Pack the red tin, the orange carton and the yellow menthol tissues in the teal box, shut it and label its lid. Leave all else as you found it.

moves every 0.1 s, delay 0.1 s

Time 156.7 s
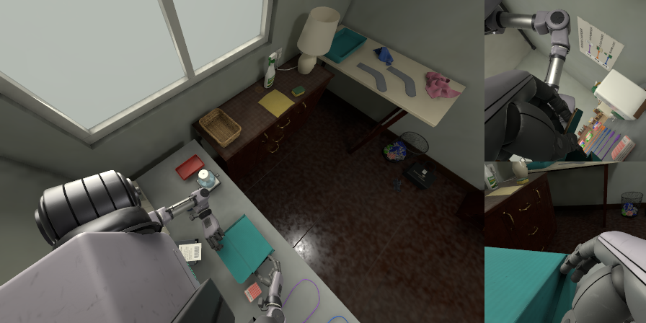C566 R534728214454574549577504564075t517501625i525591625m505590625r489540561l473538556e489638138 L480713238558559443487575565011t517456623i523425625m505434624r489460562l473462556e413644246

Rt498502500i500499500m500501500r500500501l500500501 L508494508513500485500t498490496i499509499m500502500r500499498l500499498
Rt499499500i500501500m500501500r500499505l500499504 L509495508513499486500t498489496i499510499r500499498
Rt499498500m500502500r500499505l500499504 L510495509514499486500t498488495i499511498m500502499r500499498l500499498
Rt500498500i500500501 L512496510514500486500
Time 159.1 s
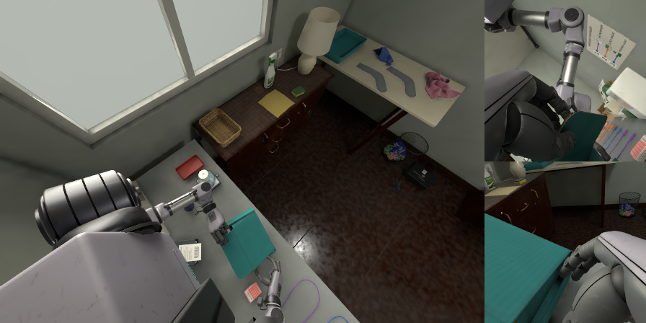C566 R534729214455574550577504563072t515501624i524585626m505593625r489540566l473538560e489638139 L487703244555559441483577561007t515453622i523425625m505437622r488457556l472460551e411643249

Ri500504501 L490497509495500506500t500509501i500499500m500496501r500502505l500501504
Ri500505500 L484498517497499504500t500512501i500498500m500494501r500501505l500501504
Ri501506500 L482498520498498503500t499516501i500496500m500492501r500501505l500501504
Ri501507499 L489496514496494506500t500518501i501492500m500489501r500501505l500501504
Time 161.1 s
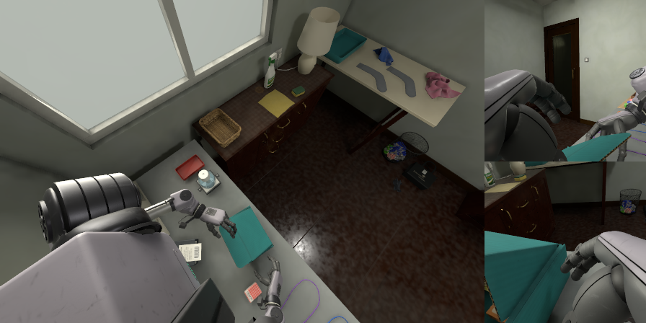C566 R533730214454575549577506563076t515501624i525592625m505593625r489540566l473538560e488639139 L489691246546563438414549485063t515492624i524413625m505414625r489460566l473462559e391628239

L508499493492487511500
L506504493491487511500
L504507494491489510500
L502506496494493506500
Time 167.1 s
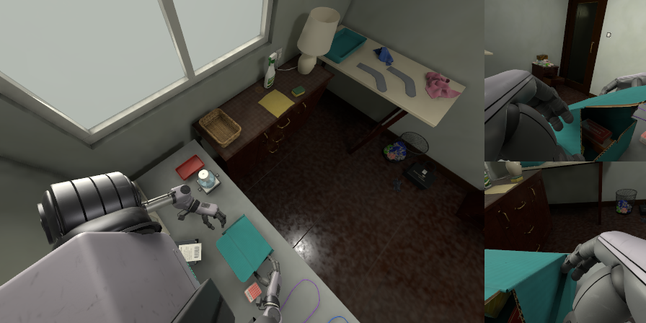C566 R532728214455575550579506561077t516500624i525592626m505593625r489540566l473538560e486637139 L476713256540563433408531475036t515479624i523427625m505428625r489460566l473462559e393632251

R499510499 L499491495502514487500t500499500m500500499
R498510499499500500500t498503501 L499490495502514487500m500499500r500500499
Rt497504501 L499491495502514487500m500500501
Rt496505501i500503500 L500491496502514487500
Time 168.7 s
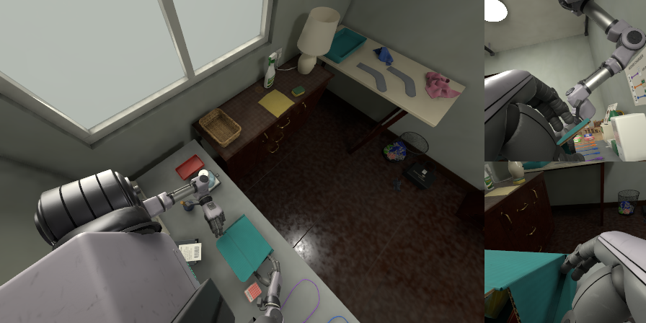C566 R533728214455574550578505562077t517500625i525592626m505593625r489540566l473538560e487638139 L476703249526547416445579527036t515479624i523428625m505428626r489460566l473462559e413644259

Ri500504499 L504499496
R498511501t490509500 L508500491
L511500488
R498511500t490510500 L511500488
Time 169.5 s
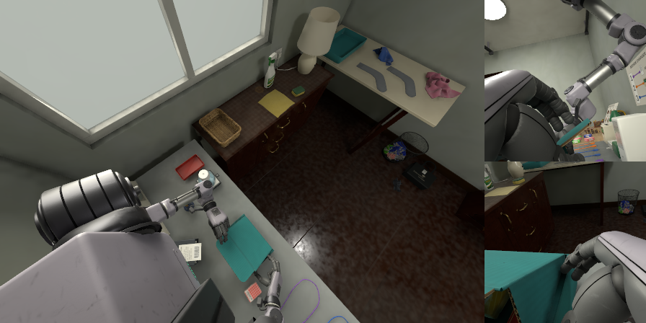C566 R533728214454573550578506562077t517500624i525592625m505593625r489540566l473538560e487638139 L482704242526547415444579526036t515479624i523428625m505428626r489460566l473462559e416646253

Rt488511499 L500499501
L500499501t500499500i500502500m500502500
Rt488512499 Lt500495500i500505500m500506500
Li500505500
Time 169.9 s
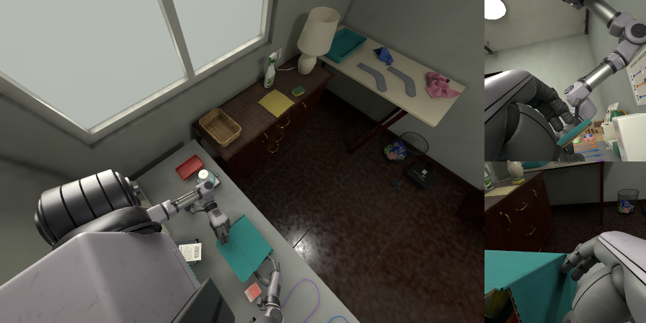C566 R533728214454573550578506562077t517500624i525592625m505593625r489540566l473538560e487638139 L483703242526547416444579527035t515479624i523428625m505428626r489460566l473462559e417646252

Rt487512500 Lt500496500i499505500m500506500
Lt500496500i499505500m500506500
Lt500496500i499506500m500506500
Rt487512499 Lt500496500i499506500m500506500
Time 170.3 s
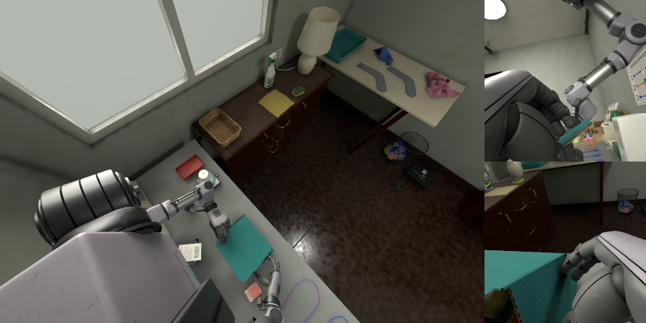C566 R533728214454573550578506562077t516500624i525592625m505593625r489540566l473538560e487638139 L483703242526547416444579526022t515473624i522435626m505436626r489460566l473462559e416646252

Lt500496500i499506500m500506500
Lt500496500i499506500m500506500
Lt500496500i499506500m500506500
Rt488513499 Lt500496500i499507499m500501499
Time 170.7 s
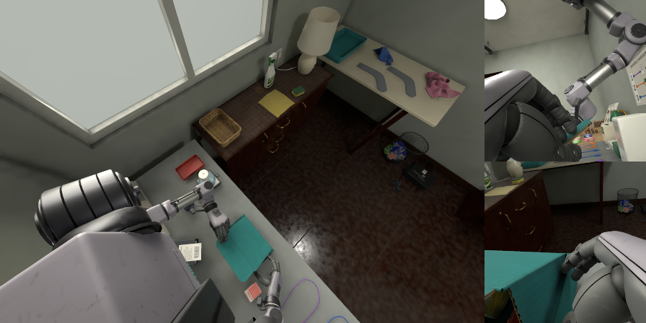C566 R533728214454573550578507562077t516501624i525592625m505593625r489540566l473538560e487638139 L483703242526547416444579526010t515468624i521443626m505443626r489460566l473462559e416646252

Lt500499500i500503499m500502499
Rt495510500 Lt500491497i500504498m500506497r500500499l500500499
Lt501483494i499508497m500509496r500500497l500500497
Rt497509501 Lt502478492i499510496m500511495
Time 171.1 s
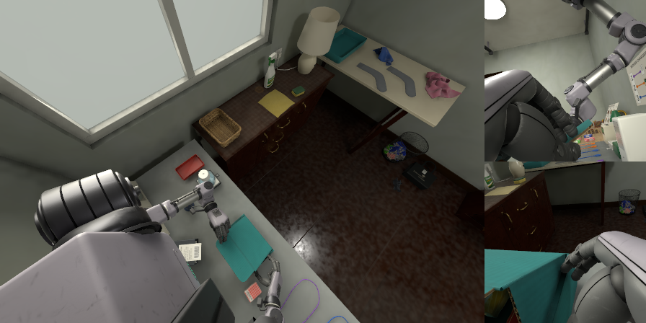C566 R533728214454574550578506563074t510503624i525593625m505593625r489540566l473538560e488638139 L483703242526547416444579526005t515466624i521446625m505446626r489460565l473462559e416646252

Lm500512494r500500497l500500498
Rt498508501 Lt502480492r500500497l500500498
Rt499508501 Ll500500498
Rt500507500 Lr500500497l500500498
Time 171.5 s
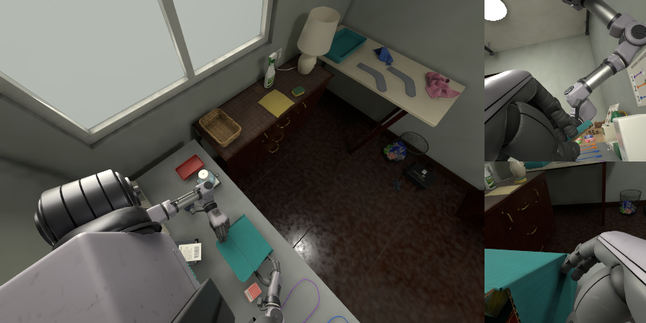C566 R533728214454574550577506563074t510503625i525592625m505593625r489540566l473538560e488638139 L483703241527546415445579526004t515465624i521447625m505446626r489460561l473462555e416646252

Rt501507500
Rt501506500 Lr500499497l500499498
Rt502506501
Rt503506501
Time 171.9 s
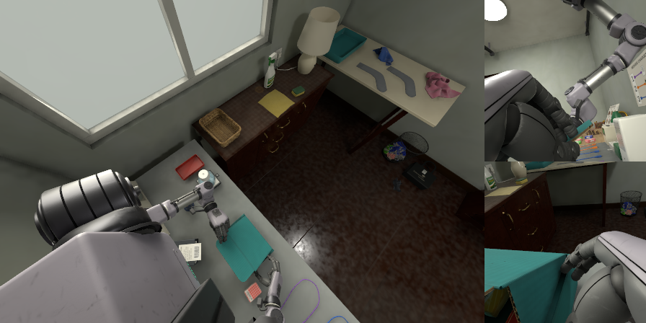C566 R533728214454574550577505564075t511503624i525592625m505593625r489540566l473538560e488638138 L483703242527546415445579526004t515465624i521447625m505446625r488459558l473461553e416646253

Lr500499499l500499498
Rt503506501
Rt504505501
Rt504505500 L499500500502500500500
Rt504505500 L499501500506500495500
Rt504505500 L498503499510501489500
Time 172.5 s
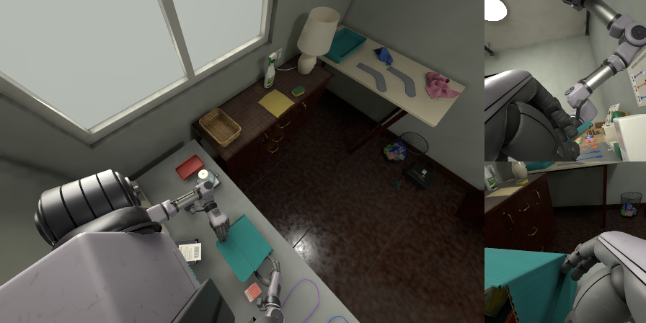C566 R533728214455574550577504564075t513503624i525592625m505593625r489540566l473538560e488638138 L483703242527546416445579526004t515465624i521448625m505446625r488458556l472460551e416646253

Rt505504501 L498504499512501486500
L498503499513500486500
L498503500514500486500
L499504500514500486500
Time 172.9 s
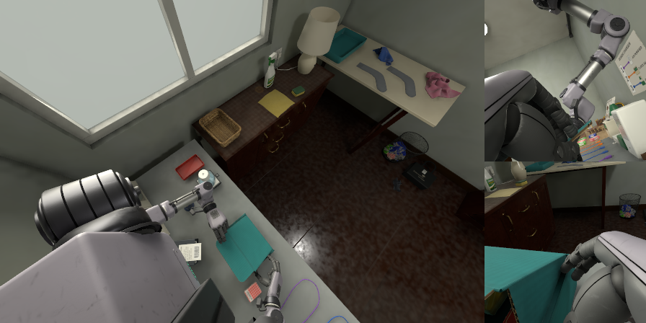C566 R533728214456574551577503563075t514503624i525593625m505593625r489540566l473538560e488638138 L483705241536553423459583538003t515465624i521447625m505447625r488458556l472460551e415645251

Rt504503500i500503500 L500504500513500486500
Rt503502500 L500505500513500486500
Ri500502500 L501505501513500486500
Rt502501500 L502505502514500486500m500507496r500499499l500499500
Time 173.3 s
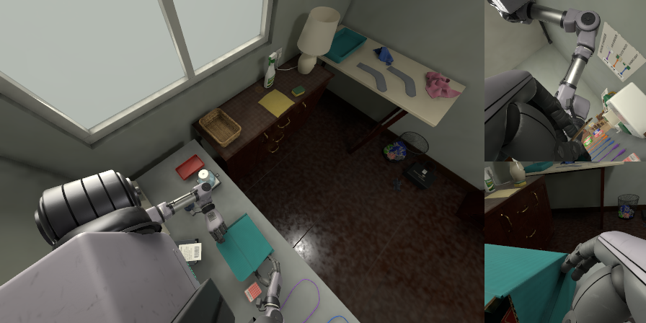C566 R533728214456574551578503562074t517504624i525593625m505593625r489540566l473538560e488638138 L482706241548558434476581553003t516466624i521447625m505449624r488458556l472460551e413644250

Rt501500500 L503505502514500486500
Rt499499500 L504505502514500486500
Rt499498500 L505505503514500485500
Rt498498500i500500501 L505505503514499485500m500504498
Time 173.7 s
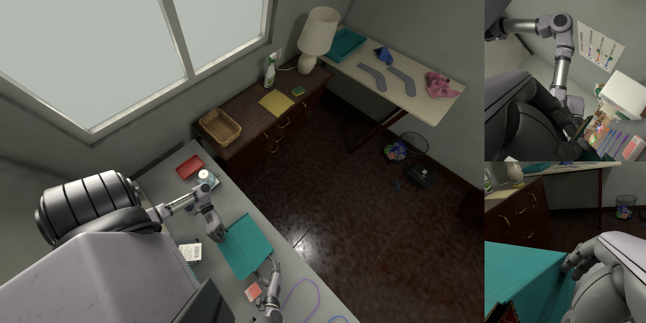C566 R533728214457574552579502561074t518504625i525594625m505593625r489540566l473538560e488638138 L483708242559558444492574567003t517466624i521446625m505451623r488457555l472459551e412643249

Rt498498500 L505504503514499486500
Ri500495501 L505504504514499486500
Ri499494501 L510502508514499485500t499479492m500501499
Ri499492501 L514499511514499485500
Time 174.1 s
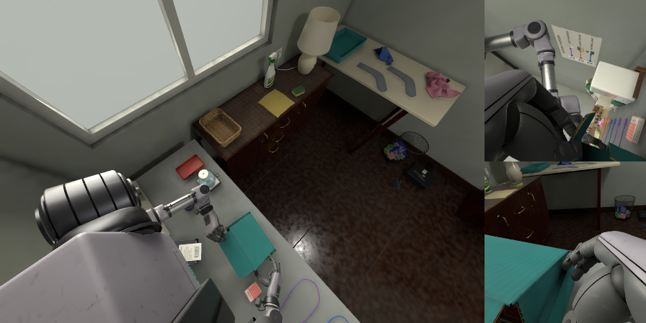C566 R533729214458574552579502561079t516502625i525598625m505593625r489540566l473538560e488638138 L484710243570554454506560579003t517466624i521445626m505452623r488457555l472459551e411643248

Ri499491502 L518497513514499485500
Ri499489502 L518497513513499486500
Ri499487502 L513498509509498491500
Ri499486502
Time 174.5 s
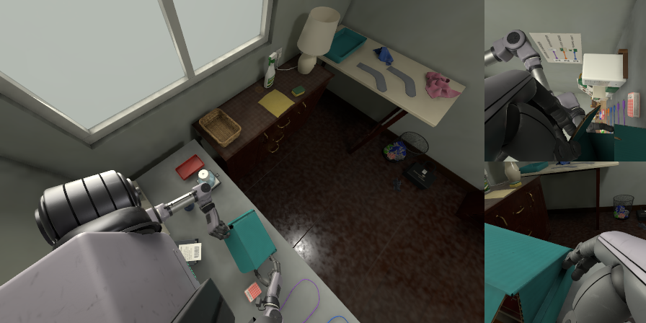C566 R534729214458574552580503560080t515501625i525599625m505593625r489540566l473538560e487638138 L490708248581546462517543589003t516466624i521445626m505450623r488457555l472459551e411643249

Ri499485502 Lt499479492i499513495m500503500
Ri498484502
Ri498483501 L502501500500499501500
Ri498482501 L499501497496499506500
